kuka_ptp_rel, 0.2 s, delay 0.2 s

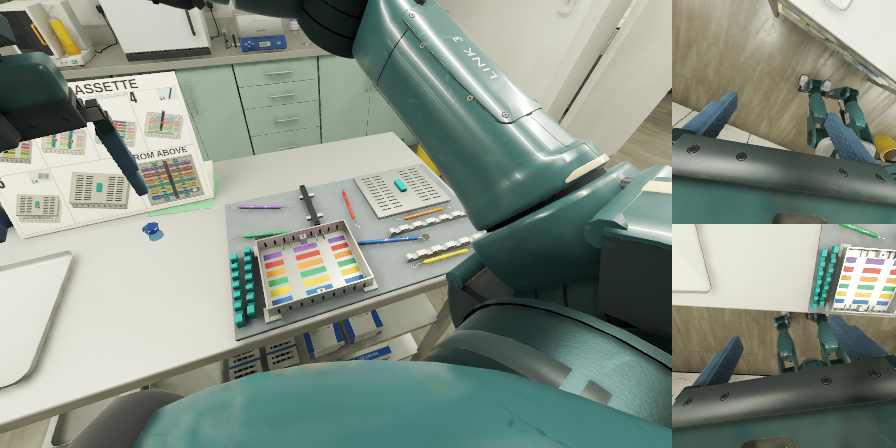R joints 115 4 -88 79 -66 98 -103, 413 55 287, 0 0 -100, 0 -100 0, 110. L joints 22 125 0 113 130 -98 19, 288 404 329, 0 0 -100, 0 -100 0, 110. Torso joints 436. Base. Head -35 46. Camera 95 -47 465, 57 -40 -72, -58 -82 0

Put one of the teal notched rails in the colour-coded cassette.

R: PTP_REL {A1 -1.46, A2 2.09, A3 -1.06, A4 2.83, A5 -1.14, A6 -1.57, A7 1.59}
R: GRIP(70.0)
L: PTP_REL {A1 -0.12, A2 0.05, A3 0.11, A4 0.00, A5 0.04, A6 0.03, A7 0.04}
